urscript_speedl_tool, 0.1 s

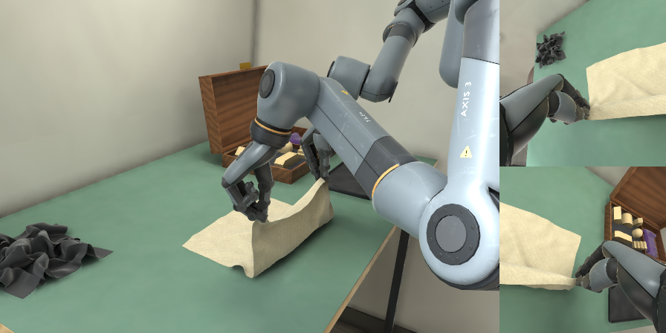R 172 338 895, 20 94 -28, -52 35 78, 0, tips 16 40 124, 24 51 125, 6 49 125, -14 43 56. L 30 327 667, 34 94 -5, 93 -34 -16, 0, tips 18 -45 123, 24 -53 126, 6 -43 122, -14 -43 56. Base. Camera 1224, 1 34 94, 100 -4 0

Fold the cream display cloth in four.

speedl(in_tool([0.020, 0.038, -0.017, 0.18, 0.12, 0.11]), a=5) # right
rq_move(255) # right
set_thumb([0.000, 0.000, 0.000]) # right
set_index([0.000, 0.000, 0.000]) # right
set_middle([0.000, 0.000, 0.000]) # right
set_ring([0.000, 0.000, 0.000]) # right
speedl(in_tool([0.031, -0.041, -0.018, -0.25, 0.00, -0.17]), a=5) # left
rq_move(255) # left
set_thumb([0.000, 0.000, 0.000]) # left
set_index([0.000, 0.000, 0.000]) # left
set_middle([0.000, 0.000, 0.000]) # left
set_ring([0.000, 0.000, 0.000]) # left
set_base([0.000, 0.000, 0.00])
